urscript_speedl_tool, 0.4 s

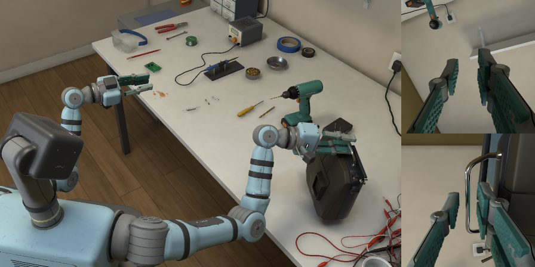R 407 789 807, 99 14 3, -14 99 0, 22. L -176 785 1074, 89 9 45, -40 -30 86, 24. Camera 1043, 0 68 73, 100 0 0

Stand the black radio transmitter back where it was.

speedl(in_tool([-0.001, 0.002, -0.067, 0.00, 0.00, 0.00]), a=5) # right
rq_move(208) # right
speedl(in_tool([0.000, 0.000, 0.000, 0.00, 0.00, 0.00]), a=5) # left
rq_move(204) # left
